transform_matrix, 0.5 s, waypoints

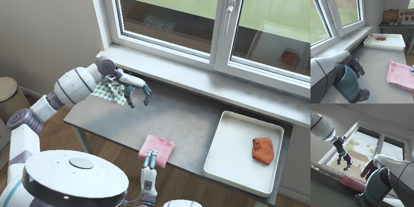R 531 21 16, 91 25 -33, 34 2 94, 57, tips 21 19 153, 30 96 154, 6 96 155. L 740 181 116, -32 -28 -90, -64 77 -1, 46, tips 21 -25 153, 30 -91 154, 6 -91 154. Base. Camera -31 -322 1315, 53 29 -80, 42 -91 -4
right matrix: -0.247 0.337 0.909 0.531 0.967 0.024 0.254 0.021 0.063 0.941 -0.332 0.016; gripper: 0.057; thumb: 0.021 0.019 0.153; index: 0.030 0.096 0.154; middle: 0.006 0.096 0.155
left matrix: -0.695 -0.642 -0.323 0.740 -0.578 0.767 -0.280 0.181 0.427 -0.008 -0.904 0.116; gripper: 0.046; thumb: 0.021 -0.025 0.153; index: 0.030 -0.091 0.154; middle: 0.006 -0.091 0.154
base: 0.000 0.000 0.000

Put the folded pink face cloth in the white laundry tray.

right matrix: -0.251 0.285 0.925 0.545 0.966 0.011 0.259 0.021 0.064 0.958 -0.278 0.015; gripper: 0.042; thumb: 0.021 0.023 0.153; index: 0.029 0.087 0.154; middle: 0.006 0.087 0.155
left matrix: -0.695 -0.642 -0.324 0.740 -0.577 0.767 -0.280 0.181 0.428 -0.008 -0.904 0.116; thumb: 0.021 -0.024 0.153
